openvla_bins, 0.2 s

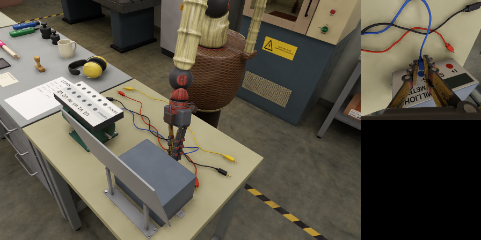R -24 127 929, -9 96 27, 72 25 -64, 13. Camera 757, 7 -76 -65

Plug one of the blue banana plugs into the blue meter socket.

125 130 126 128 128 128 0
